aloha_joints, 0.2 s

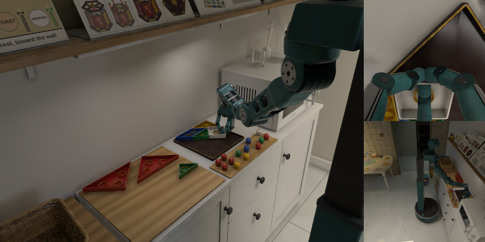R joints 22 40 54 -25 -66 -130, 591 -234 829, 3 8 -100, -42 91 6, 0, tips 0 -6 151, 6 3 151, -10 6 152. Torso joints 683. Base. Camera -306 685 1568, 71 -52 -47, -60 -80 -4
[0.377, 0.699, 0.945, -0.430, -1.156, -2.277, 0.00, 0.000, -0.006, 0.151, 0.006, 0.003, 0.151, -0.010, 0.006, 0.152, 0.683, 0.000, 0.000, 0.000]

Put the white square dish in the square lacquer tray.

[0.378, 0.706, 0.910, -0.435, -1.128, -2.264, 0.11, 0.000, 0.012, 0.139, -0.018, -0.011, 0.132, 0.015, -0.009, 0.133, 0.683, 0.000, 0.000, 0.000]
